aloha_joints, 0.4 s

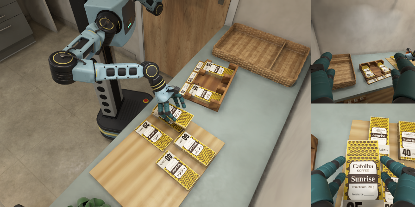R joints 61 105 -71 132 -125 57 -26, 438 -441 937, 57 -23 -79, -36 -93 1, 64, tips 19 -40 131, 19 40 131, -19 43 131, -19 -43 131. L joints 18 32 52 143 -81 91 -88, 355 273 1227, 75 -65 -7, -65 -76 5, 112, tips 19 66 131, 19 -66 131, -19 -66 131, -19 66 131. Torso joints 657. Base. Camera 471 -986 1687, -13 60 -79, 98 22 0
[0.319, 0.550, 0.912, 2.503, -1.405, 1.589, -1.542, 1.00, 0.019, 0.066, 0.131, 0.019, -0.066, 0.131, -0.019, -0.066, 0.131, -0.019, 0.066, 0.131, 1.061, 1.828, -1.243, 2.305, -2.190, 0.994, -0.461, 0.57, 0.019, -0.040, 0.131, 0.019, 0.040, 0.131, -0.019, 0.043, 0.131, -0.019, -0.043, 0.131, 0.657, 0.000, 0.000, 0.000]

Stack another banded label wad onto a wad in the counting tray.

[0.319, 0.549, 0.914, 2.503, -1.403, 1.590, -1.542, 1.00, 0.019, 0.066, 0.131, 0.019, -0.066, 0.131, -0.019, -0.066, 0.131, -0.019, 0.066, 0.131, 1.074, 1.376, -1.164, 2.221, -2.322, 1.312, -0.326, 0.58, 0.019, -0.040, 0.131, 0.019, 0.040, 0.131, -0.019, 0.022, 0.128, -0.019, -0.021, 0.129, 0.657, 0.000, 0.000, 0.000]
